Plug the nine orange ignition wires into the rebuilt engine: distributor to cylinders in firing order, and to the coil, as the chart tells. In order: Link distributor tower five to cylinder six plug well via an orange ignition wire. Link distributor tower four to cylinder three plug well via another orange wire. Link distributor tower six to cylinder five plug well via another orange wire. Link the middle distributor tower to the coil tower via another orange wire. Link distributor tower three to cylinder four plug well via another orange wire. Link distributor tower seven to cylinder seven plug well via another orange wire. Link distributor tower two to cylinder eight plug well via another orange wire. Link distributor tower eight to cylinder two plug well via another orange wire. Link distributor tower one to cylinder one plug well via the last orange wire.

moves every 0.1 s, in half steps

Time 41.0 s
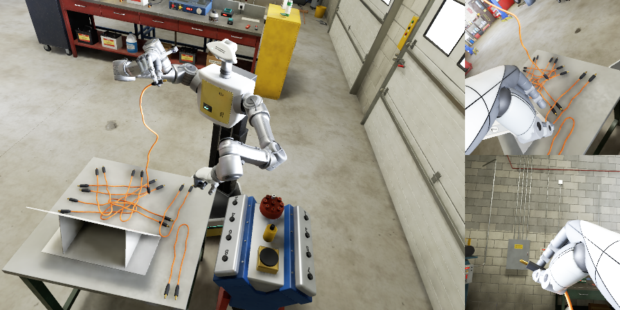C542 R445628478538550422464430438000t517539633i518559635m507549568r489547560e382675581 L500719436504600501585497448015t515471634i517428635m507453580r489456572e570701480

Rt504532485
Rt504532485
Rt504532485
Rt504532485
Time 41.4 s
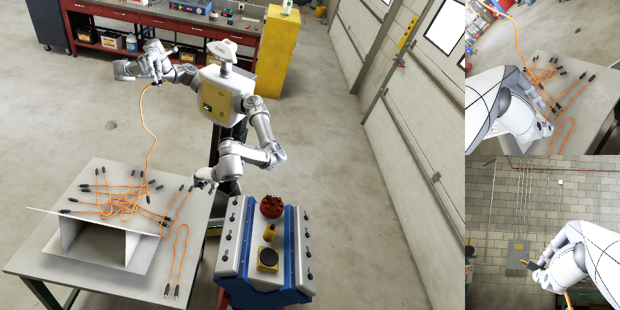C542 R445628478538550422464430438000t517539633i518559635m507549568r489547560e382675581 L500719436504600501585497448015t515471634i517428635m507453580r489456572e570701480

Rt504532485
Rt504532485
Rt504532485
Rt504532485
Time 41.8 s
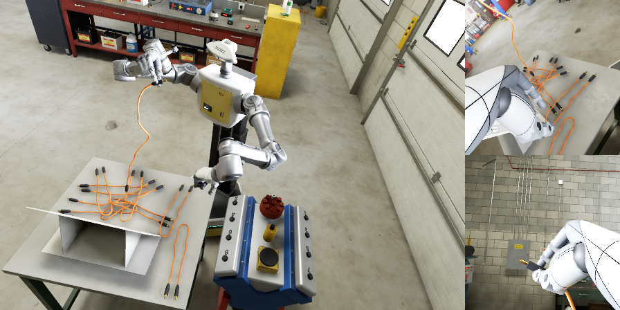C542 R445628478538550422464430438000t517539633i518559635m507549568r489547560e382675581 L500719436504600501585497448015t515471634i517428635m507453580r489456572e570701480

Rt504532485
Rt504532485
Rt504532485
Rt504532485
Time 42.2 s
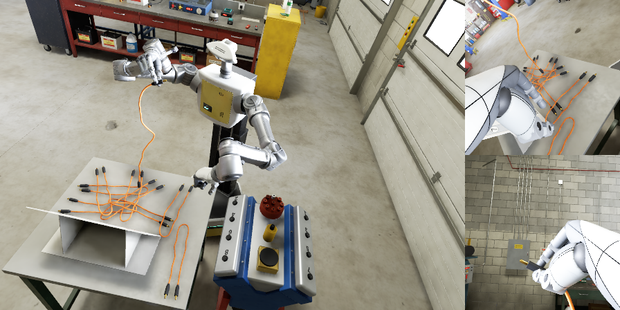C542 R445628478538550422464430438000t517539633i518559635m507549568r489547560e382675581 L500719436504600501585497448015t515471634i517428635m507453580r489456572e570701480

Rt504532485
Rt504532485
Rt504532485
Rt504532485
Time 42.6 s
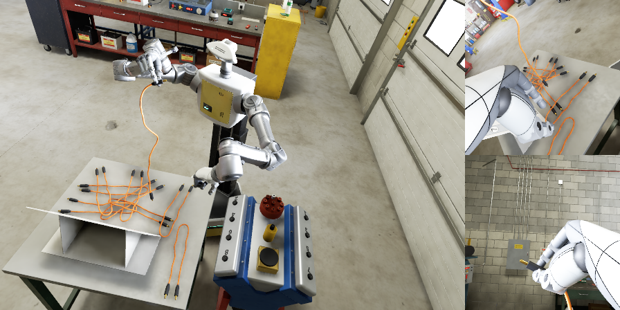C542 R445628478538550422464430438000t517539633i518559635m507549568r489547560e382675581 L500719436504600501585497448015t515471634i517428635m507453580r489456572e570701480

Rt504532485
Rt504532485
Rt504532485
Rt504532485
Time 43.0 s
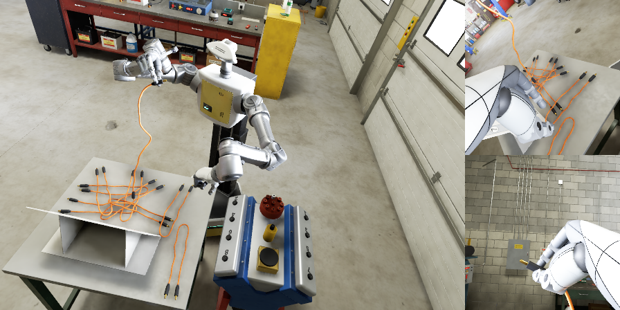C542 R445628478538550422464430438000t517539633i518559635m507549568r489547560e382675581 L500719436504600501585497448015t515471634i517428635m507453580r489456572e570701480

Rt504532485
Rt504532485
Rt504532485
Rt504532485
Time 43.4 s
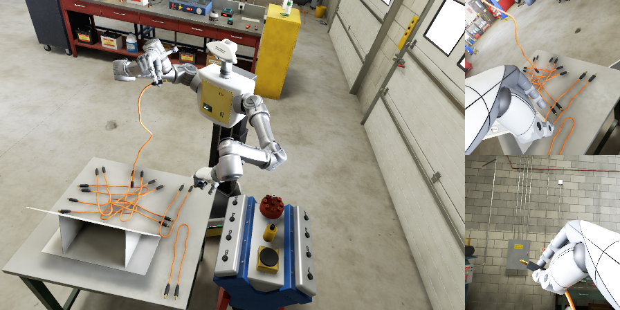C542 R445628478538550422464430438000t517539633i518559635m507549568r489547560e382675581 L500719436504600501585497448015t515471634i517428635m507453580r489456572e570701480

Rt504532485
Rt504532485
Rt504532485
Rt504532485
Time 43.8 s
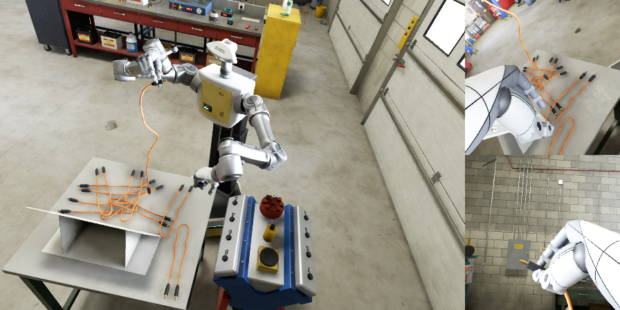C542 R445628478538550422464430438000t517539633i518559635m507549568r489547560e382675581 L500719436504600501585497448015t515471634i517428635m507453580r489456572e570701480

Rt504532485
Rt504532485
Rt504532485
Rt504532485
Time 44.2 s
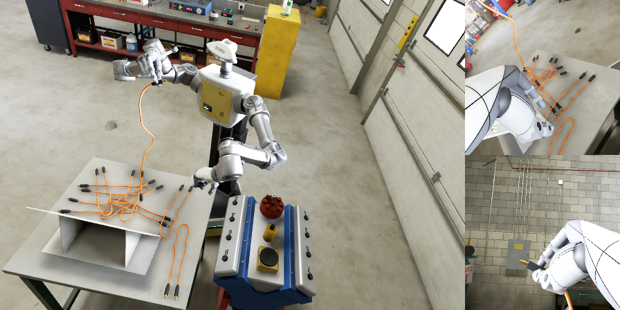C542 R445628478538550422464430438000t517539633i518559635m507549568r489547560e382675581 L500719436504600501585497448015t515471634i517428635m507453580r489456572e570701480

Rt504532485
Rt504532485
Rt504532485
Rt504532485
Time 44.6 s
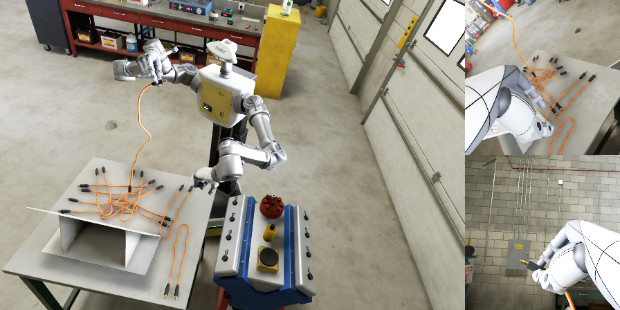C542 R445628478538550422464430438000t517539633i518559635m507549568r489547560e382675581 L500719436504600501585497448015t515471634i517428635m507453580r489456572e570701480

Rt504532485
Rt504532485
Rt504532485
Rt504532485
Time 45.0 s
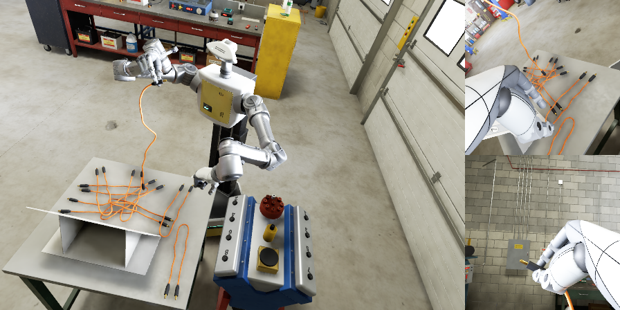C542 R445628478538550422464430438000t517539633i518559635m507549568r489547560e382675581 L500719436504600501585497448015t515471634i517428635m507453580r489456572e570701480

Rt504532485
Rt504532485
Rt504532485
Rt504532485
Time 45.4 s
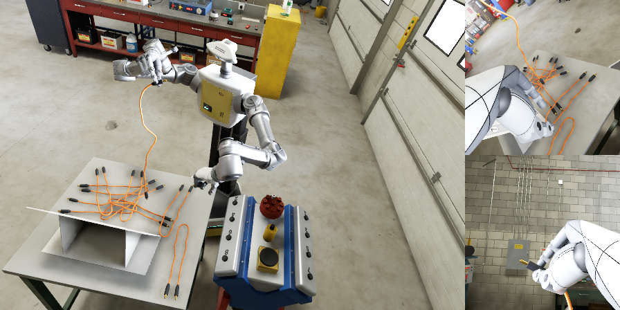C542 R445628478538550422464430438000t517539633i518559635m507549568r489547560e382675581 L500719436504600501585497448015t515471634i517428635m507453580r489456572e570701480

Rt504532485
Rt504532485
Rt504532485
Rt504532485
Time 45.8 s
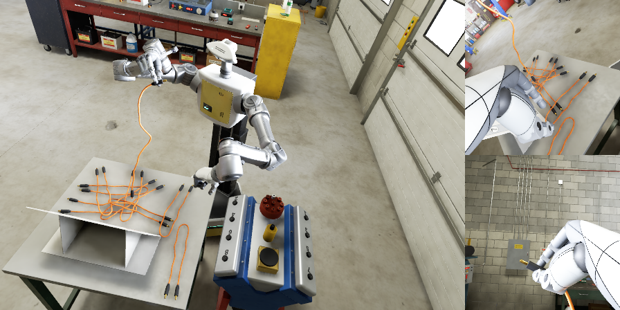C542 R445628478538550422464430438000t517539633i518559635m507549568r489547560e382675581 L500719436504600501585497448015t515471634i517428635m507453580r489456572e570701480

Rt504532485
Rt504532485
Rt504532485
Rt504532485
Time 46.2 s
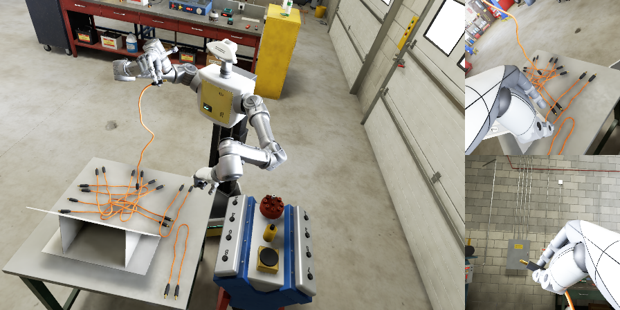C542 R445628478538550422464430438000t517539633i518559635m507549568r489547560e382675581 L500719436504600501585497448015t515471634i517428635m507453580r489456572e570701480

Rt504532485
Rt504532485
Rt504532485
Rt504532485
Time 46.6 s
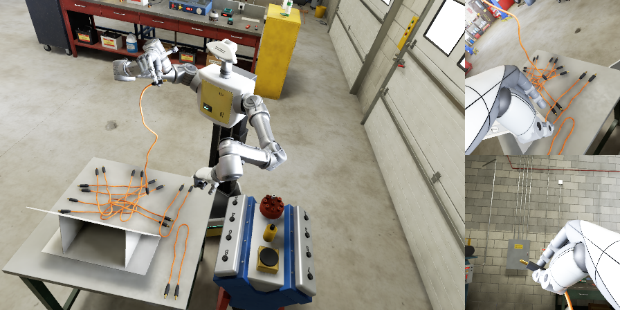C542 R445628478538550422464430438000t517539633i518559635m507549568r489547560e382675581 L500719436504600501585497448015t515471634i517428635m507453580r489456572e570701480

Rt504532485
Rt504532485
Rt504532485
Rt503532485
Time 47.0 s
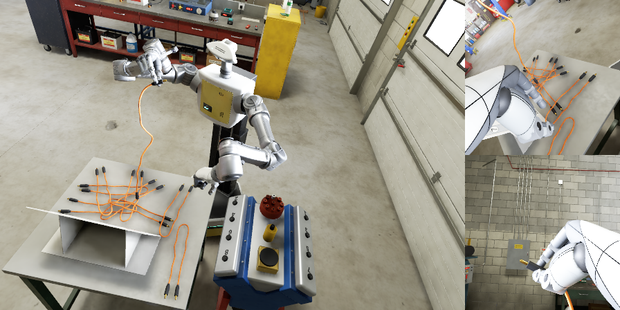C542 R445628478538550422464430438000t517539633i518559635m507549568r489547560e382675581 L500719436504600501585497448015t515471634i517428635m507453580r489456572e570701480

Rt503532485
Rt503532485
Rt503532485
Rt503532485
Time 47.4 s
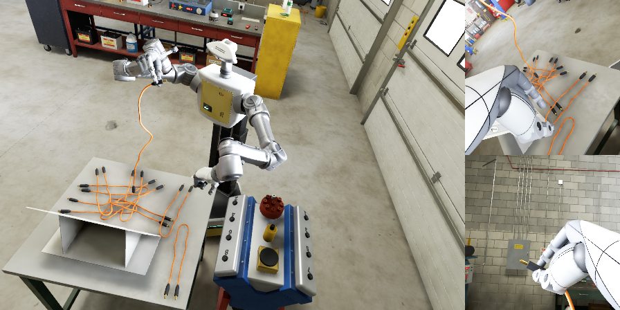C542 R445628478538550422464430438000t517539633i518559635m507549568r489547560e382675581 L500719436504600501585497448015t515471634i517428635m507453580r489456572e570701480

R504500507t503532485 L497502505
R511500510t503532485 L493508506e493494498
R522500513t503532485 L487520505e496494499
R531500517t503532485 L483530505e489506499
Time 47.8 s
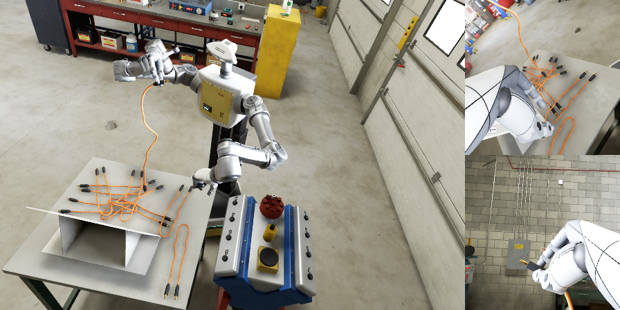C542 R447629479539550422464431438000t517539633i518559635m507549568r489547560e382675581 L499721437504600501585497448015t515471634i517428635m507453580r489456572e571701480

R545500523t503532485 L473544507e483520498
R553504528t503532485 L467556509
R562506531t503532485e518490483 L463566508
R569504534t503532485e520482482 L458570507
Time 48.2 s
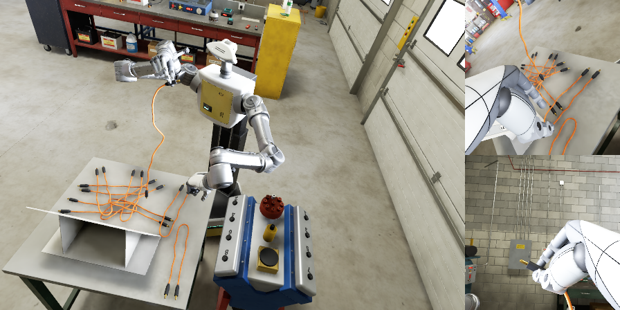C542 R456629483538550422464430438000t517539633i518559635m507549568r489547560e385673578 L494731437504600502585497448015t515471634i517428635m507453580r489456572e568706480

R564508531t503532485 L455574510
R555512527t503532485 L457574509
R540522519t503532485 L459568509
R528530511t503532485 L463562508
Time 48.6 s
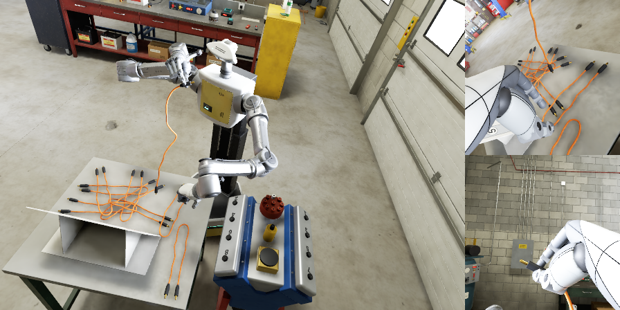C542 R469633489538550422464430438000t517539633i518559635m507549568r489547560e389672574 L484748438504600502585498448015t515471634i517428635m507453580r489456572e562714480

R513536503502500499500t503532485 L469552508
R503540495t503532485 L475540507
R493544487t503532485 L483528506
R485548483t503532485e488542501 L489516505
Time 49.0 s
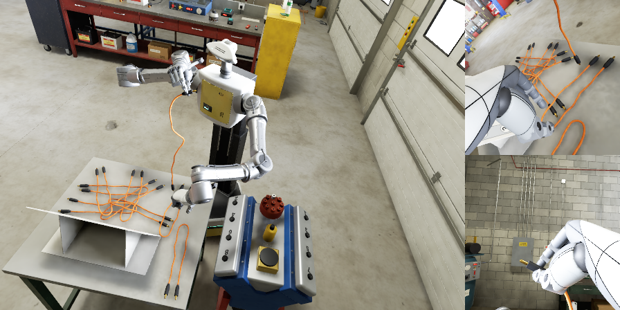C542 R471640488538550422464431437000t517539633i518559635m507549568r489547560e389678572 L479757438504600502585497448015t515471634i517428635m507453580r489456572e558719481

R479548476t503532485 L495506503
R475544474t503532485
R471544466t503532485
R467540461t503532485
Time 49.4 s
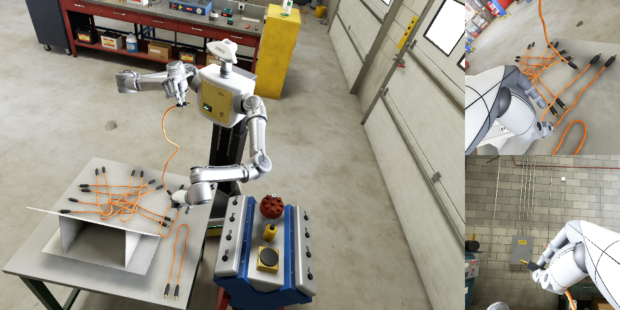C542 R466651481538550423464431437000t517539633i518559635m507549568r489547560e387687573 L478759438504600502585497448015t515471634i517428635m507453580r489456572e558720481

R462538456t503532485 L499498504
R457534455t503532485e491536506
R454528452t503532485e493532504
R451524449t503532485e496528501
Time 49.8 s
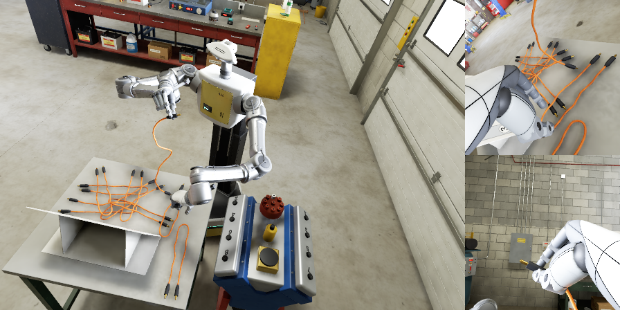C542 R457659470538551423464431437000t517539633i518559635m507549568r489547560e385694573 L477759438504600501585497448015t515471634i517428635m507453580r489456572e558720481

R451520447t503532485e501524498
R450520445t503532485e502522493
R451514447t503532485e506516490
R454514452t503532485e508514490
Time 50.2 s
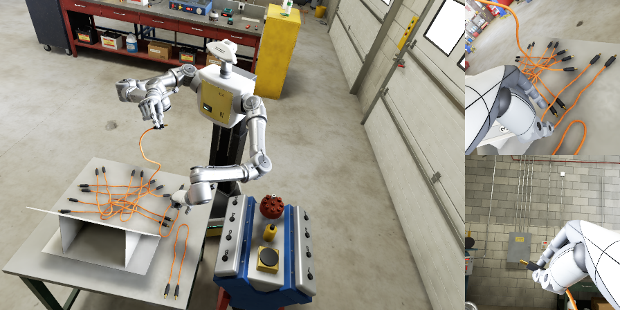C542 R447663458538551423464431437000t517539633i518559635m507549568r489547560e386697573 L477759438504600501585497448015t515471634i517428635m507453580r489456572e558720481

R463510462t503532485
R472508472t503532485
R480506480t503532485
R487502489t503532485
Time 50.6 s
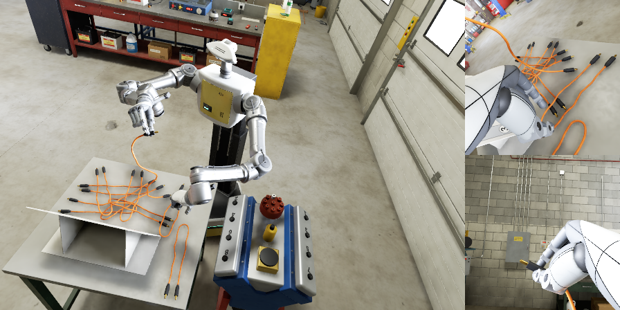C542 R441666450539551423464431437000t517539633i518559635m507549568r489547560e387699571 L477759438504600501585497448015t515471634i517428635m507453580r489456572e558720481

R493500498t503532485
R497498503t503532485
Rt503532485
Rt503532485
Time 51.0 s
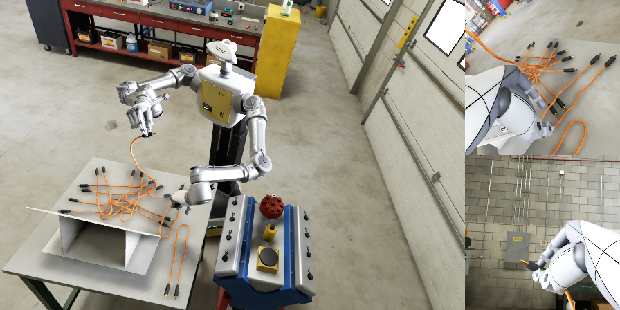C542 R440666450538550423464431437000t517539633i518559635m507549568r489547560e387699571 L477759438504600501585497448015t515471634i517428635m507453580r489456572e558720481

Rt503532485
Rt503532485
Rt503532485
Rt503532485
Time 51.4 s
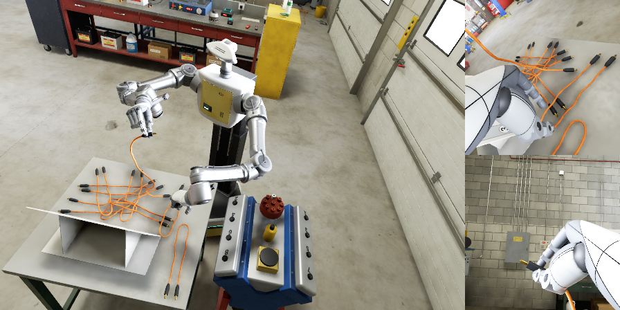C542 R440666449538550423464431437000t517539633i518559635m507549568r489547560e387699571 L477759438504600501585497448015t515471634i517428635m507453580r489456572e558720481

Rt503532485
Rt503532485
Rt503532485
Rt503532485
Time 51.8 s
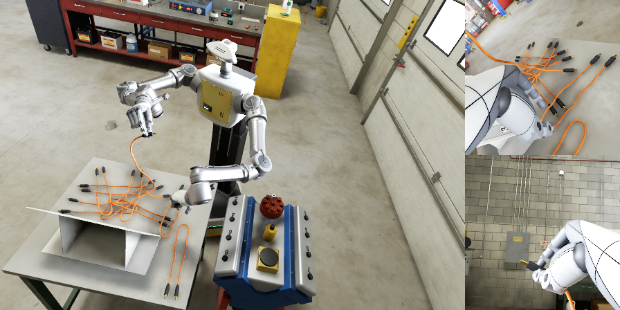C542 R440666449538550423464431437000t517539633i518559635m507549568r489547560e387699571 L477759438504600501585497448015t515471634i517428635m507453580r489456572e558720481

Rt503532485
Rt503532485
Rt503532485
Rt503532485
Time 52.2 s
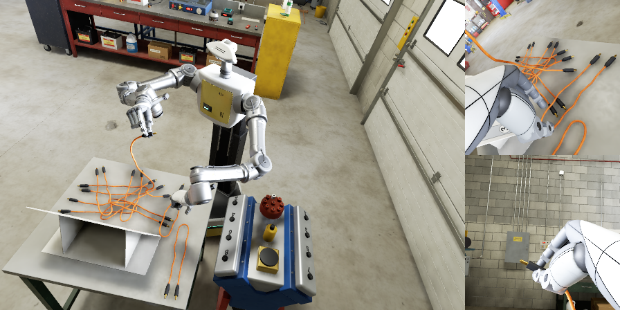C542 R440666449538550423464431437000t517539633i518559635m507549568r489547560e387699571 L477759438504600501585497448015t515471634i517428635m507453580r489456572e558720481

Rt503532485
Rt503532485
Rt503532485
Rt503532485
Rt503532485
Rt503532485
R502498506t503532485 L498498507
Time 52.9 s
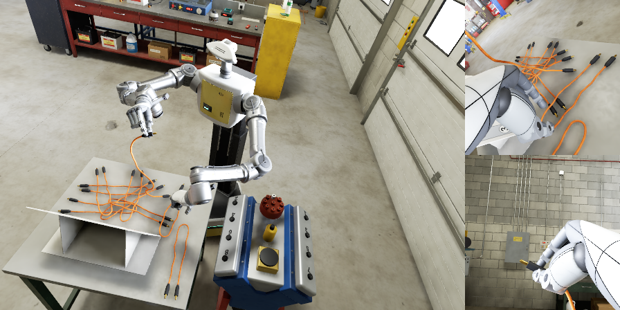C542 R440666449538550423464431437000t517539633i518559635m507549568r489547560e387699571 L477759438504600501585497448015t515471634i517428635m507453580r489456572e558720481

R507498511t503532485 L491500515499502498500
R513500517t503532485 L483504529
R519502524t503532485 L469506547500504500500
R520504528t503532485 L460510560500506500500
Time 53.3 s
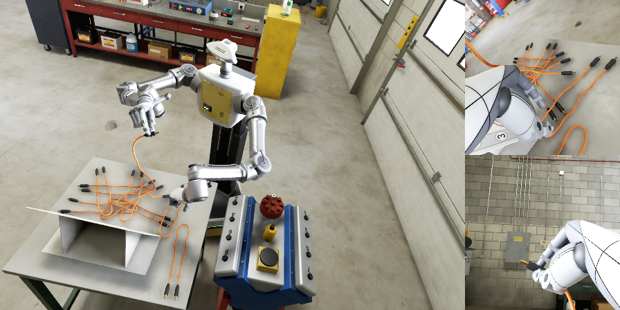C542 R443667452538550423464431437000t517539633i518559635m507549568r489547560e387700571 L474760443505600501584497446015t515471634i517428635m507453580r489456572e557721481

R517502525t503532485 L454512568500508500500e478516504
R511502518t503532485 L450514571502506499500e476514504
Rt503532485 L450514571502506499500
Rt503532485 L452514568500506500500
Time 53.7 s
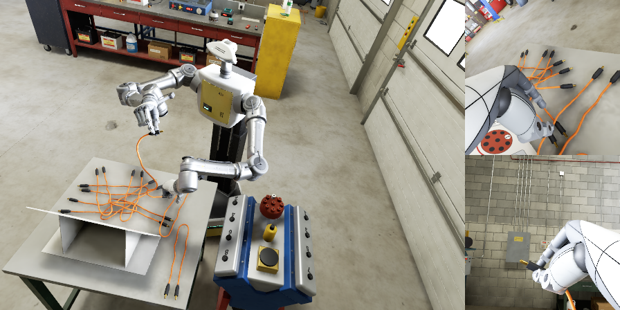C542 R445667455538550422464431437000t517539633i518559635m507549568r489547560e387702572 L464763457505600502582496442015t515471634i517428635m507453580r489456572e554725482

Rt503532485 L452514570500508500500
Rt503532485 L452516570
Rt503532485 L450522571502506501500
Rt503532485 L455528565502508499500
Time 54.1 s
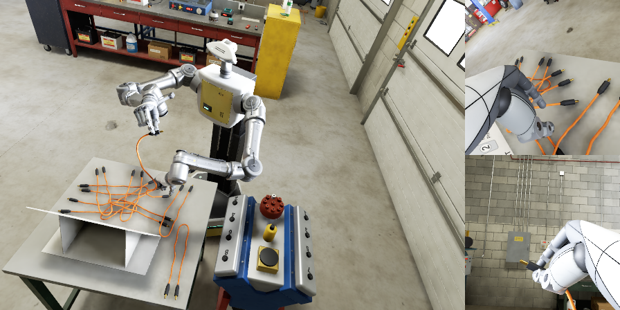C542 R445667455538550423464431437000t517539633i518559635m507549568r489547560e387702572 L453768471506600502579496439015t515471634i517428635m507453580r489456572e548729484

Rt503532485 L460536560500508500500
Rt503532485 L467540548500506500500
Rt503532485 L478532535
Rt503532485 L489520520501502502500
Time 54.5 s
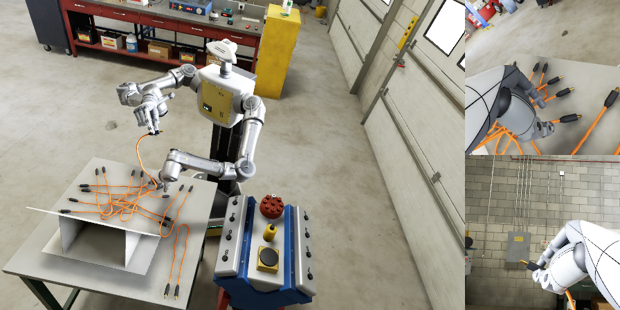C542 R445667455538550423464431437000t517539633i518559635m507549568r489547560e387702572 L446775480507600502576496435015t515471634i517428635m507453580r489456572e542734486

Rt503532485 L497508511
Rt503532485
Rt503532485
Rt503532485
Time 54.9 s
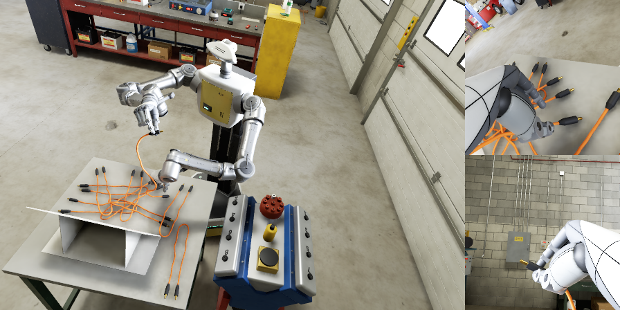C542 R445667455538550423464431437000t517539633i518559635m507549568r489547560e387702572 L445777481506600502576497435015t515471634i517428635m507453580r489456572e542735486

Rt503532485 L501498502
Rt503532485
Rt503532485
Rt503532485
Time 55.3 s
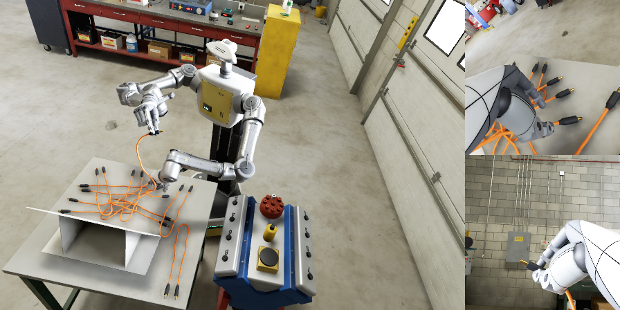C542 R445667455538550423464431437000t517539633i518559635m507549568r489547560e387702572 L445777481506600502576497435015t515471634i517428635m507453580r489456572e542735486

Rt503532485
Rt503532485
Rt503532485
Rt503532485
Rt503532485
Rt503532485
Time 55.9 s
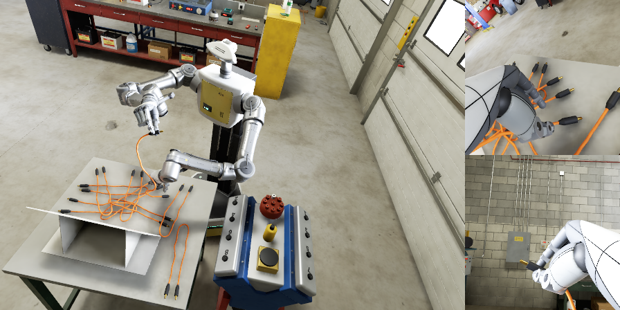C542 R445667455538550423464431437000t517539633i518559635m507549568r489547560e387702572 L445777481506600502576497435015t515471634i517428635m507453580r489456572e542735486

Rt503532485 L503504503
Rt503532485 L504512507501502498500
Rt503532485 L507526511501506498500
Rt503532485 L508540516503508497500
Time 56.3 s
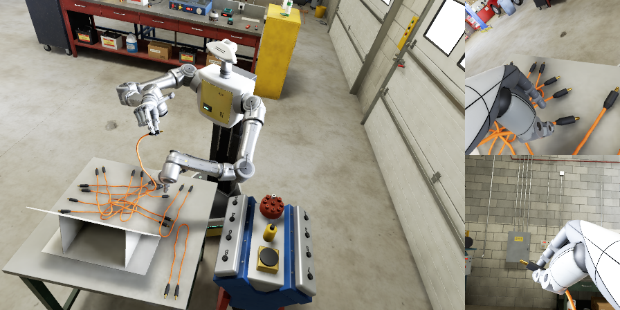C542 R445667455538550423464431437000t517539633i518559635m507549568r489547560e387702572 L446779482507600503574497433015t515471634i517428635m507453580r489456572e542737487

Rt503532485 L513550517503508495500
Rt503532485 L513554517503508495500
Rt503532485 L508552514503506497500
Rt503532485 L503544510504504499500
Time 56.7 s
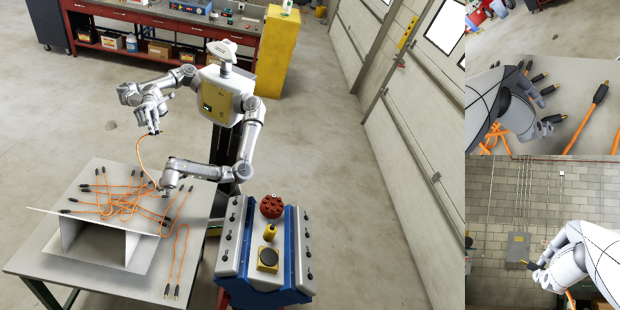C542 R445667455538550423464431437000t517539633i518559635m507549568r489547560e387702572 L448789485510599505571496430015t515471634i517428635m507453580r489456572e541742489

Rt503532485 L501534502
Rt503532485 L498528499
Rt503532485 L498518499
Rt503532485 L498508499
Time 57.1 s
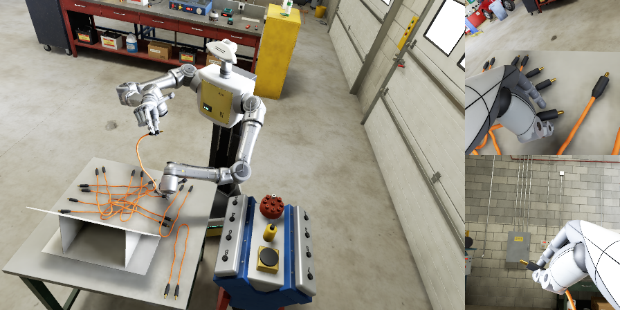C542 R445667455538550423464431437000t517539633i518559635m507549568r489547560e387702572 L448797485510599506570497429015t515471634i517428635m507453580r489456572e540744491

Rt503532485 L500502500
Rt503532485
Rt503532485 L501498502
Rt503532485
Rt503532485
Rt503532485 Lt501498500i500501500
Rt503532485 Lt501494500i500504500
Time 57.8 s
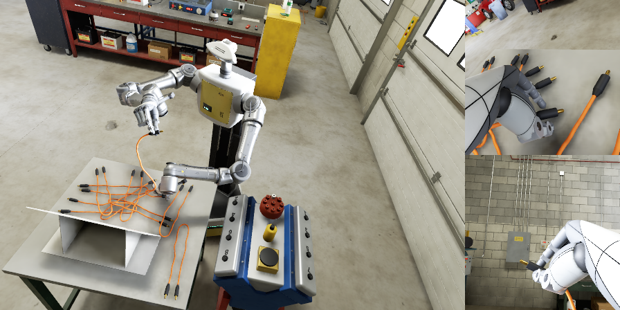C542 R445667455538550423464431437000t517539633i518559635m507549568r489547560e387702572 L447798485510599506570497429015t515471634i517428635m507453580r489456572e539744491

Rt503532485 Li500505500
Rt503532485 Lt501495500i500505500
Rt503532485 Lt501496500i500505500
Rt503532485 Lt500496500i500505500
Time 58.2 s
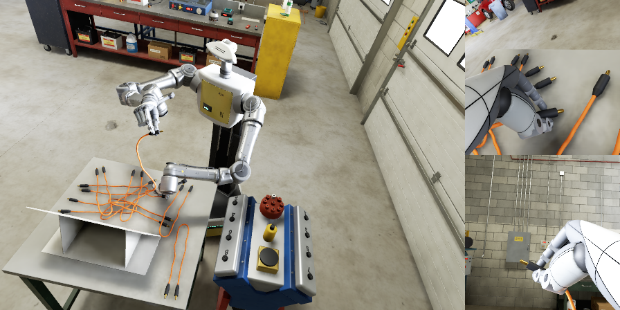C542 R445667455538550423464431437000t517539633i518559635m507549568r489547560e387702572 L447798485510599506570497429006t516465634i517433636m507453580r489456572e539744491

Rt503532485 Lt501496500i501505500
Rt503532485 Lt500496499i501505499
Rt503532485 Lt502482494i503518493m500500497r500500497
Rt503532485 Lt503470486i505530485
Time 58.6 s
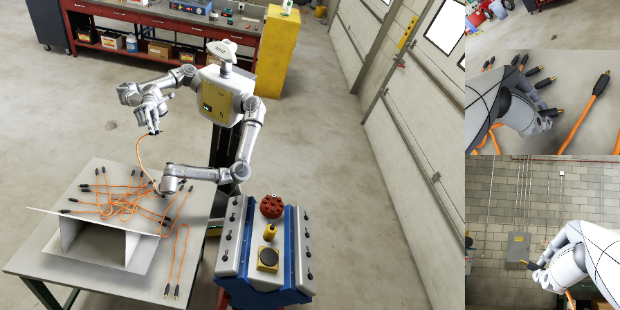C542 R445667455538550423464431437000t517539633i518559635m507549568r489547560e387702572 L447798485510599506570497429002t516463634i517436636m507453580r489456571e539744491

Rt503532485 Lt504466483i506533482m500500496r500500497
Rt503532485 Lt504466484i506533483m500500497r500500497
Rt503532485 Lt503468485m500500497r500500497
Rt503532485 Lt503470485m500500497r500500497
